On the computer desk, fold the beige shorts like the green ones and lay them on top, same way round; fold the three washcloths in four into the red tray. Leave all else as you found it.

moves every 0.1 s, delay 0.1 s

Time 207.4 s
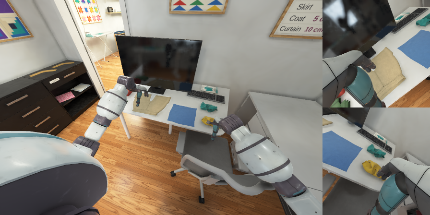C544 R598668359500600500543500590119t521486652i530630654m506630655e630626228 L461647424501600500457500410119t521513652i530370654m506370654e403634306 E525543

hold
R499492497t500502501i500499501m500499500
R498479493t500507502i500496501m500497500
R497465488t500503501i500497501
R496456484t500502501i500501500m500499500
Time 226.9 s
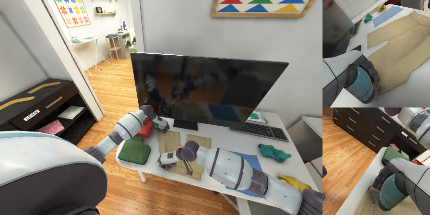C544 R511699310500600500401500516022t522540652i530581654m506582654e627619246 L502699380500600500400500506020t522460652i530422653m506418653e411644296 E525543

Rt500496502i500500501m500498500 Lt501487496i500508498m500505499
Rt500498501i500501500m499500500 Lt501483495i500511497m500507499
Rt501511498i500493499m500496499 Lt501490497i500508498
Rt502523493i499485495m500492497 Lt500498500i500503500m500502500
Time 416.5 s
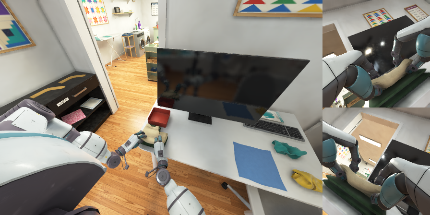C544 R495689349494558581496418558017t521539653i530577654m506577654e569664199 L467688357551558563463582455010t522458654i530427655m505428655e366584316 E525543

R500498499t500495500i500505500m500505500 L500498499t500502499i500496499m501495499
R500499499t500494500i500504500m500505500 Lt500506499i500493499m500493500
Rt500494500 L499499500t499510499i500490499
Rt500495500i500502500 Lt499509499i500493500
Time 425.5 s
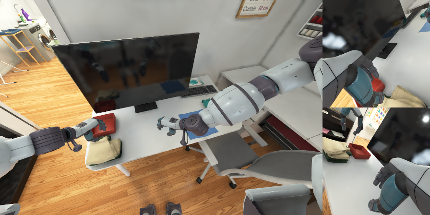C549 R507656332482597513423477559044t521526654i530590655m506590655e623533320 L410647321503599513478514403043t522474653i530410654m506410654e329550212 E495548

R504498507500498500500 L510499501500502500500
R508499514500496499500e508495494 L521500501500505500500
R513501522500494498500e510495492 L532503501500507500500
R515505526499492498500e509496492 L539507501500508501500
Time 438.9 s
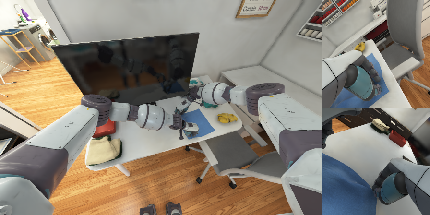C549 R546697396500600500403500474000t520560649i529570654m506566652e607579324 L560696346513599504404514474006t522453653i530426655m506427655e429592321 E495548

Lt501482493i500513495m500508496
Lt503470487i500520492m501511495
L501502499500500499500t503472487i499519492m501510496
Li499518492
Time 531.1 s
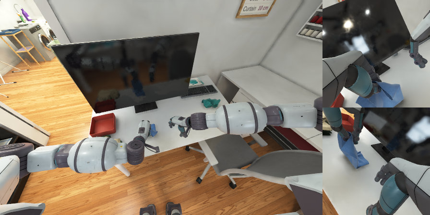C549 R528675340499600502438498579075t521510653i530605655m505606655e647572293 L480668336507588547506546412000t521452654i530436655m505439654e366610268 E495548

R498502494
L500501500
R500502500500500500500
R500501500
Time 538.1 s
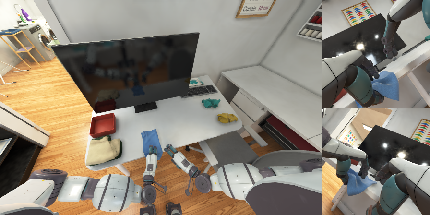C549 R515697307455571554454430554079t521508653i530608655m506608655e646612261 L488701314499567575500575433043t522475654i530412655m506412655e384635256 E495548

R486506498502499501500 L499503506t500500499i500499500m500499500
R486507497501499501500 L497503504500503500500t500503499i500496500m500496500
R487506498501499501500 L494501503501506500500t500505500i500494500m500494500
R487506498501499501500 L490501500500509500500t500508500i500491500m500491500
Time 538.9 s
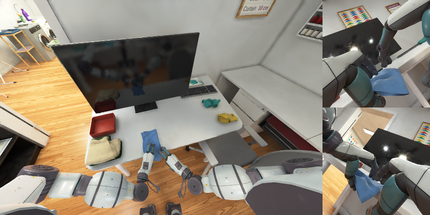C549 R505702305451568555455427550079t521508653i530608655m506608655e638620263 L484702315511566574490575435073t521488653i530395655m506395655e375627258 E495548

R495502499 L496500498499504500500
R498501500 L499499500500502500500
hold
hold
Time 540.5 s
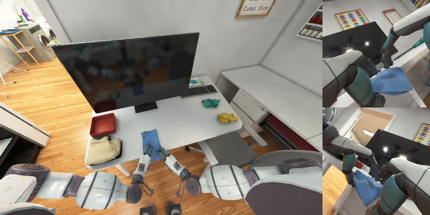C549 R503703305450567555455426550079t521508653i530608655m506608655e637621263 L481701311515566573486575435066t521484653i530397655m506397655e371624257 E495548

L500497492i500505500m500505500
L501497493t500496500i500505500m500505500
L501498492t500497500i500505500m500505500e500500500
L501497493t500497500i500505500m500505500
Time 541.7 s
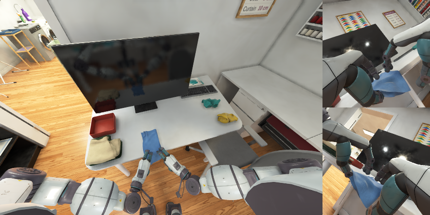C549 R503703305450567555455426550079t521508653i530608655m506608655e637621263 L481697303515566574486575435034t522471653i530418655m506416655e370624254 E495548

L500499497i500505500m500505500
L500499497i500505500m500506500
L500499497t500495500i500505500m500506500
L499501497i500505500m500506500
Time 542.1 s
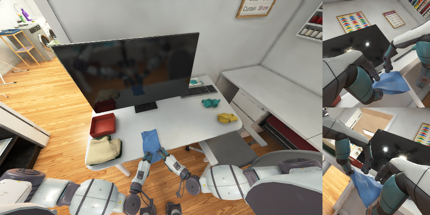C549 R503703305450567555455426550079t521508653i530608655m506608655e637621263 L481697301515566574486575435022t522465653i530424655m506422655e369624253 E495548

L499502498t500495500i500505500m500506500
L500503498t499495500i500506500m500506500
L500503498t499495500i500506500m500506500
Lt500495500i500507500m500506500
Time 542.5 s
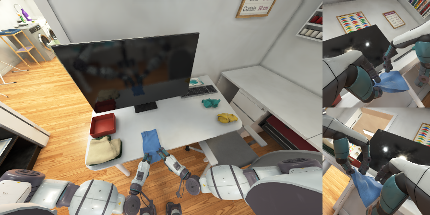C549 R503703305450567555455426550079t521508653i530608655m506608655e637621263 L481698300515566574486575435009t521459653i530430655m506430655e370625252 E495548

Lt500495500i500507500m500506500
Lt500495500i500507499m500506500
Lt500495500m500506500
Lt500493500
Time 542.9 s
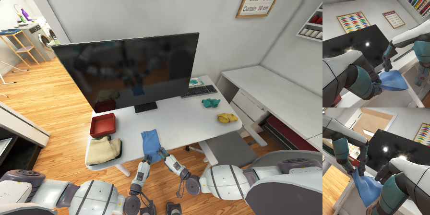C549 R503703305450567555455426550079t521508653i530608655m506608655e637621263 L481698300515566574486575435000t521456654i530436655m506437655e370625252 E495548

Lt501490497i500508497m500503498
Lt503477492i499516494m501507496
Lt505465485i498525489m501511494
Lt505462483i497527488m501512494
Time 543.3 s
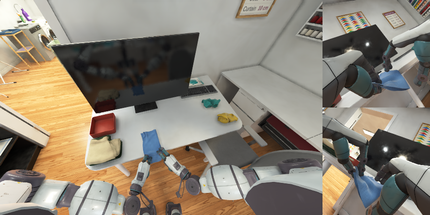C549 R503703305450567555455426550079t521508653i530608655m506608655e637621263 L481698300515566574486575435000t521454654i531436655m506440654e370625252 E495548

hold
hold
Lm503507495
hold
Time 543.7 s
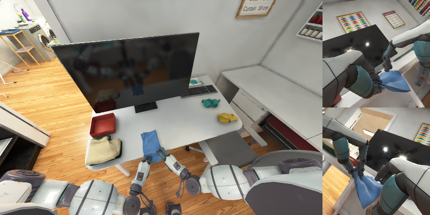C549 R503703305450567555455426550079t521508653i530608655m506608655e637621263 L481698300515566574486575435000t521454654i531437655m504444653e370625252 E495548

hold
Lm499509494
hold
hold
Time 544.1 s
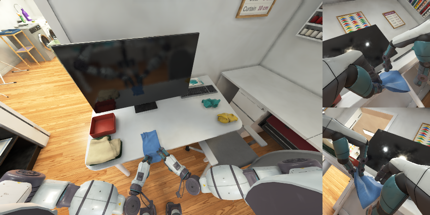C549 R503703305450567555455426550079t521508653i530608655m506608655e637621263 L481698300515566574486575435000t521454654i531437655m506442653e370625252 E495548

hold
hold
L500499500m503508496
R498501500t500497500i500503500m500503500 L500496498e499498503
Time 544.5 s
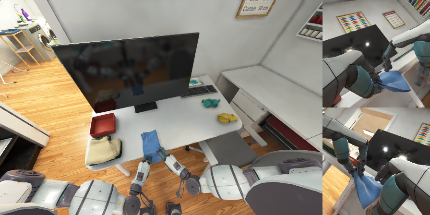C549 R503703305450567555455426550079t521508653i530608655m506608655e637621263 L481698300515566574486575435000t521454654i531437655m505443653e370625252 E495548

R495503501t500498500i500502500m500502500 L500492497
R494504501t500495500i500505500m500505500 L500490496
R494503501t500498500i500501500m500501500 L500490496
R494503501t500495500i500504500m500504500 L500490495
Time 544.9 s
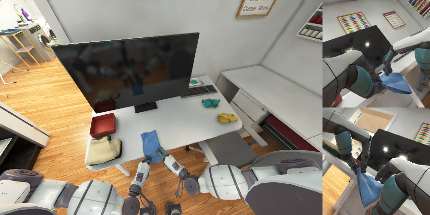C549 R501704306450567555455426550087t521505653i530612655m506612655e635623263 L481694298515566573486575435000t522454654i532437655m509442654e368623252 E495548

R495503501t500495500i500504500m500504500 L500491496
R497502501 L500494498
hold
Rm500501500 L499500500
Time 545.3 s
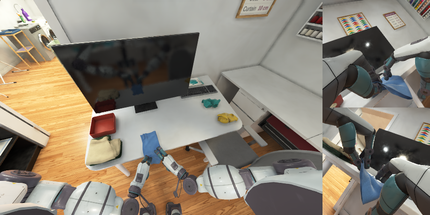C549 R500705306450567555455426550095t521500653i530615655m506616655e634624264 L481692297515566574486575435000t522454654i532437655m509442654e367623251 E495548

hold
hold
hold
R497502503
R493503507
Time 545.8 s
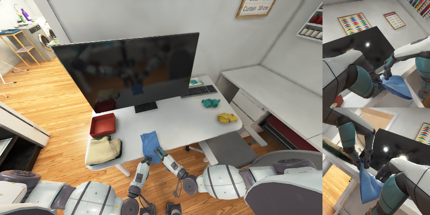C549 R500705306450567555455426550096t521499653i530615655m506616655e634624264 L481692297515566574486575435000t522454654i532437655m509442654e367623251 E495548

R488502511e490505509
R484500512e488506511 L500500500
R481500512
R483500511t500501500i499498500m500498500
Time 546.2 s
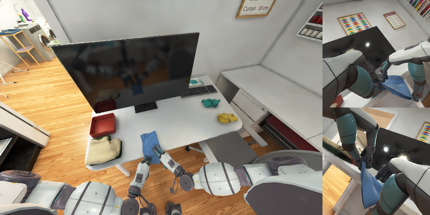C549 R494705311450567555455426550096t521499653i530615655m506616655e629627267 L481692297515566574486575435000t522454654i532437655m509442654e367623251 E495548

R490497506i499499500m500499500
R497495500t501508501i500495501m500497500
R501494497t500501500i500499500m500499500
R501494497t500503500i500496500m500496500
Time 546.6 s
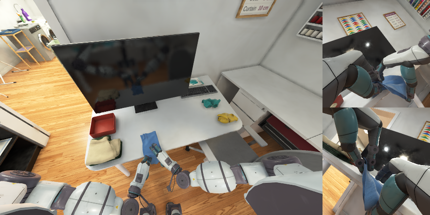C549 R491704312450567555455426550089t521504654i530612655m506614655e628627268 L481692297515566574486575435000t522454654i532437655m509442654e367623251 E495548

R501494498t500502499m500495500
R500494498t500504500i500496500
R501494497i500496500m500495500
R501494497t500504500i500496500m500495500
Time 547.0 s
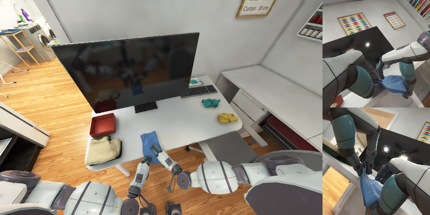C549 R491701311450567555455426550082t521506653i530608655m506609655e629626267 L481692297515566574486575435000t522454654i532437655m509442654e367623251 E495548

R502494497i500496500m500495500
R502494498t500505500i500496500m500495500
R502494497t500506500i500496500m500495500
R502494497i500495500m500495500
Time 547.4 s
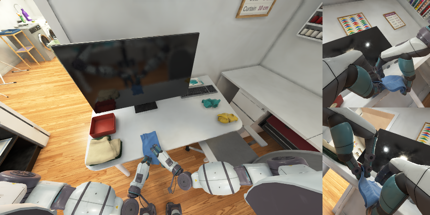C549 R492699310450567555455426550071t521511653i530603655m506602655e631625266 L481692297515566574486575435000t522454654i532437655m509442654e367623251 E495548

R503494497t500507500i500495500m500495500
R504494497i500494500m500495500
R504494496t500507500i500495500m500495500
R505494495t500504500i500495500m500495500
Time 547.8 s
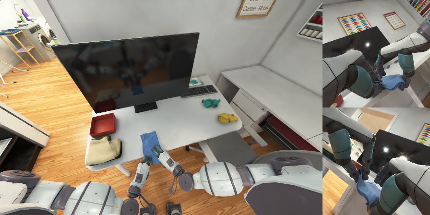C549 R494696308450567555455426550058t521518653i530597655m506596655e633624265 L481692297515566574486575435000t522454654i532437655m509442654e367623251 E495548

R506493495t500506500i500495500m500495500
R506493496i500494500m500495500
R506493496t500504500i500494500m500495500
R506494496t500505500i500494500m500495500e506493501
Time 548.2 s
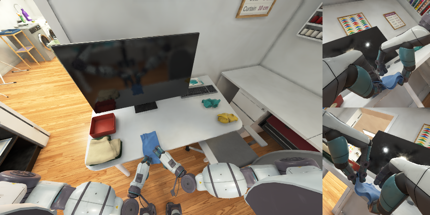C549 R496694306450567555455426550046t522524653i529590655m506590655e636622264 L481692297515566574486575435000t522454654i532437655m509442654e367623251 E495548

R506494496i500494500m500495500
R506494497t500505500i500494500m500495500
R506495496t500505500i500494500m500495500
R506495496t500506500i500494500m500495500
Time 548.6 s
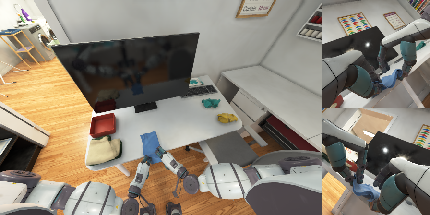C549 R499691305451567555455426550034t522529654i529583655m506584655e638619264 L481692297515566574486575435000t522454654i532437655m509442654e367623251 E495548

R506495496t500505500i500494500m500495500
R507496496t500506500i500494500m500495500
R505498497t500505500i500495500m500495500
R503501498t500506500i500495500m500495500
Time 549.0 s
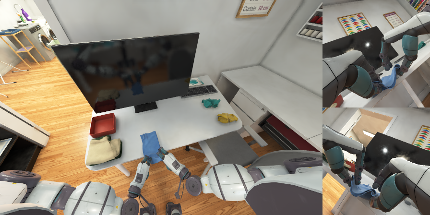C549 R501690304451567555455426550021t522535654i529576655m506578655e640617263 L481692297515566574486575435000t522454654i532437655m509442654e367623251 E495548

R501502498t500506500i500495500m500495500
R501503498t499506500i500495500m500494500
R502504498t499506500i500493500m500494500
R502504497t500506500i500493500m500494500
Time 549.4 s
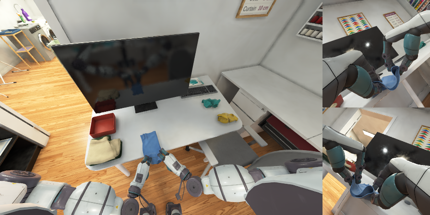C549 R502691303450567555455426550008t521542654i529570655m506571655e641617262 L481692297515566574486575435000t522454654i532437655m509442654e367623251 E495548

R502503498t500506500i500493500m500494500
Rt500506500i500493499m500494500
Rt500506500m500494500
Rt500508499m500495499
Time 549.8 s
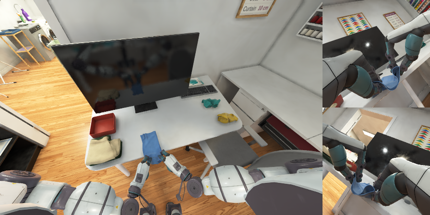C549 R502691302450567555455426550000t521546654i530565656m506565655e641617262 L481692297515566574486575435000t522454654i532437655m509442654e367623251 E495548

Rt501508498i500493498m500498499
Rt502521492i499484494m500495497
Rt504533486i499476490m501491495
Rt505539482i498472487m501490494
hold
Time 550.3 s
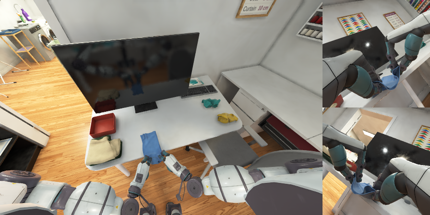C549 R502691302450567555455426550000t520548654i529564655m507558652e641617262 L481692297515566574486575435000t522454654i532437655m509442654e367623251 E495548

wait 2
Rm500494497
R499496503499500499500 L499497502499500499500
R499490507497500499500 L497491506497500499500
R497483513495500499500 L494484512494500499500e488483506
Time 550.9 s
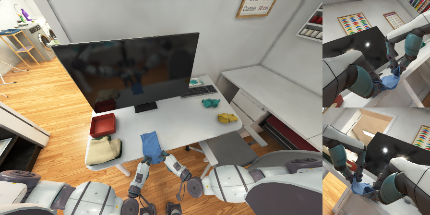C549 R502690303451568554455427551000t521549654i531564655m507557652e641616262 L481691298515567573487575435000t522454654i532437655m509442654e366621251 E495548

R497479519492500498500 L493478516492500498500e484477508
R496474523491500497500 L491474520491500497500e481473507
R495471525490500497500 L491472522490500497500e480470506
R493470525490500498500 L490470524490500497500e480468506
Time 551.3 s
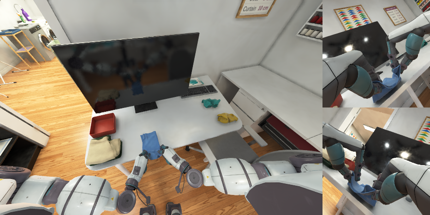C549 R500682310453575547452434558000t521549654i531564655m507557652e644610267 L478682304517574565489567427000t522454654i532437655m509442654e359611254 E495548

R493469527491500498500 L490469524491500497500e481468506
R493471526491500498500 L491470524491500498500e483470506
R493470526492500498500e499478529 L491470526492500498500e485470506
R492470527493500498500 L491469527493500498500e486470506
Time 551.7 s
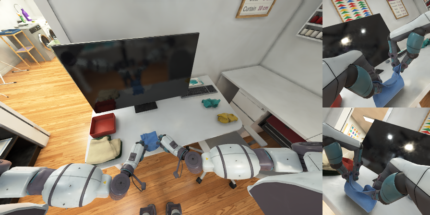C549 R498670321456582537451444566000t521549654i531564655m507557652e644602278 L474670314520581555491557419000t522454654i532437655m509441654e352598257 E495548

R491470527493500498500 L491470527493500498500e487470506
R490471527493500498500 L491470527493500498500e488470506
R490471526493500498500 L491471527493500498500e489470505
R490472525492500497500 L490472526493500498500e490470504
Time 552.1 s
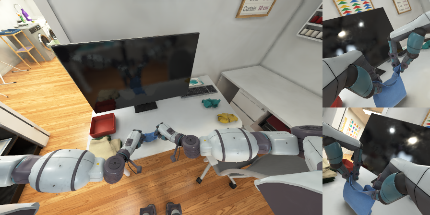C549 R494658331458586528449452571000t521549654i531564655m507557652e641592289 L470658324522586547492549413000t522454654i532437655m509441654e347586259 E495548

R489473525492500497500 L489472526493500498500e490470503
R487474524493500498500 L487474524493500498500e490471500
R485475523495500499500 L485474523495500498500e490472497
R482474523496500499500 L481473522496500499500
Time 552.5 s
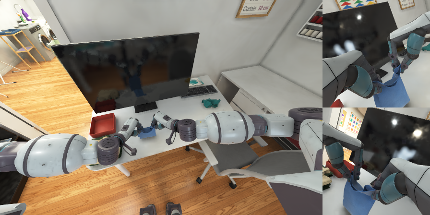C549 R489648341460590519448461576000t521549654i531564655m507557652e636582301 L466648334525589538493541409000t522454654i532437655m509441654e343574259 E495548

R477475522497500499500 L477474521496500499500
R474474522497500499500 L474474521496500499500
R471475520496500498500e472478531 L471475521497500499500
R469477519496500498500e470478531 L469477519497500499500
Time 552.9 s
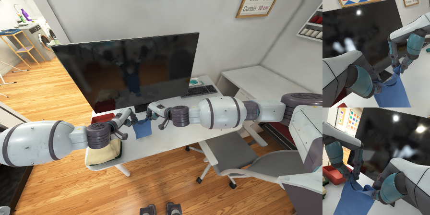C549 R480637349461591515447465578000t521550654i531564655m507557652e627574313 L457637342526591533494536407000t522454654i532437655m509441654e338563253 E495548

R468479518497500499500e468481528 L467479517496500499500
R468484515497500499500e468486525 L467483515496500499500
R467485512497500499500e467487523 L467485513496499499500
R467490510497500499500e467491521 L467490510497499499500
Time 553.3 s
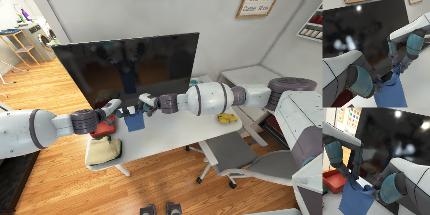C549 R467630356463592510447470579000t521550654i531564655m507557652e614567324 L443629349527592529494532405000t522454654i532437655m509441654e334555245 E495548

R467493508e467495519 L467492508498500499500
R466495507499501500500 L465495507
R464495506499501500500 L463495506499500500500
R462495505499500500500 L462495505
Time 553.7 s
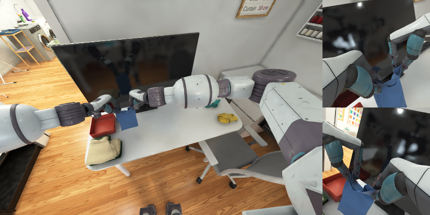C549 R453627359464593507447473580000t521550654i531564655m507557652e600566331 L430626352528592526495529404000t522454654i532437655m509441654e332551235 E495548

R460495504e461498514 L461496504499500500500
R460497503499500500500e460498513 L460497502499500500500
R460497502e460499512 L459497501
R460499500e460502510 L459498500498500500500
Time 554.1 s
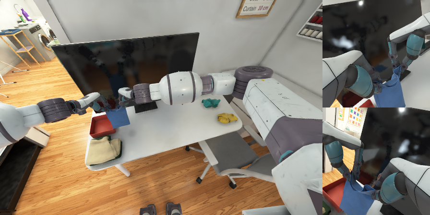C549 R437625361464593506447475581000t521550654i531564655m507557652e584566336 L414625354528593525495528404000t522454654i532437655m509441654e330548225 E495548

R460499498500500500500 L460499499
R461498497 L461498497
R462500495e462504505 L462500495
R463500494500500500500e462503504 L462500494
